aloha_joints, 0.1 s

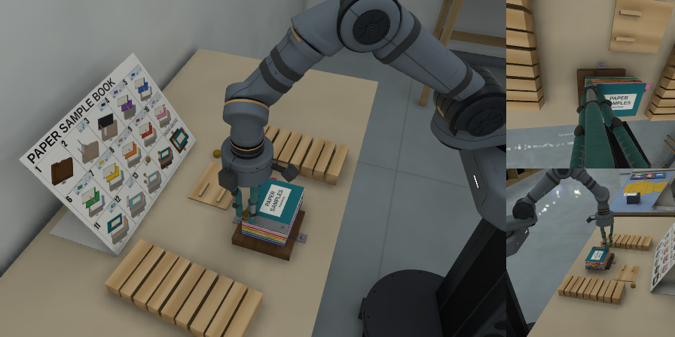R joints -20 8 45 96 -13 45 -30, 604 131 94, 1 -1 -100, 51 -86 1, 23. Torso joints 845. Base. Camera 514 709 832, 9 -69 -72, -99 -13 0
[-0.349, 0.148, 0.793, 1.671, -0.224, 0.782, -0.525, 0.18, 0.845, 0.000, 0.000, 0.000]

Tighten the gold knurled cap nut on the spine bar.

[-0.411, 0.231, 0.799, 1.656, -0.230, 0.794, -0.078, 0.14, 0.845, 0.000, 0.000, 0.000]
